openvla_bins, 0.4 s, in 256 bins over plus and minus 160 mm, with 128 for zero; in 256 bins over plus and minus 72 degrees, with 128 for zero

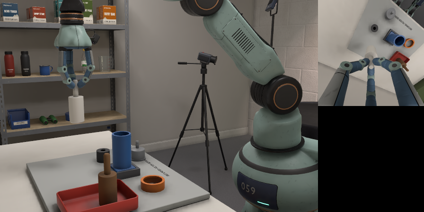R -224 -62 883, 0 98 19, 51 17 -84, 8, tips 0 -12 146, 11 6 146, -10 6 146. Base. Camera 367, 0 -98 -19

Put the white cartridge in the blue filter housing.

193 131 110 128 128 128 0 128 128 128 128 128 128 128 128 128 128 128 128
